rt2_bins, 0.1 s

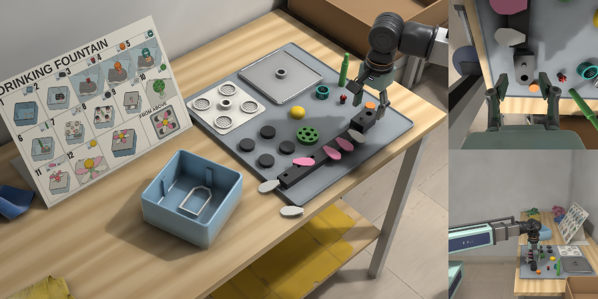R 301 -505 69, 0 0 -100, 8 -100 0, 57. Base. Camera 1320 125 1109, -45 -52 -72, -76 65 0

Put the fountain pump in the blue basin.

0 129 127 120 128 128 128 104 128 128 128
